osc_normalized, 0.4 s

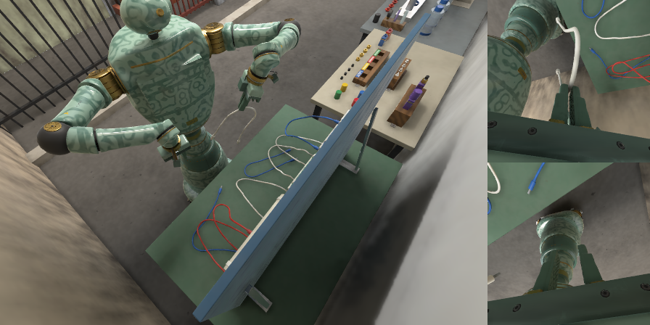R 346 -140 1065, -14 1 -99, -1 -100 -1, 30. L 385 150 1224, -15 -41 -90, 94 -35 1, 5. Base. Camera 932 -156 1859, -45 24 -86, 55 83 -6

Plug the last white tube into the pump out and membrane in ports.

[0.000, 0.000, 0.000, 0.000, 0.000, 0.000, 0.46, 0.000, 0.000, 0.000, 0.000, 0.000, 0.000, 1.00, 0.249, -0.268, 0.146]
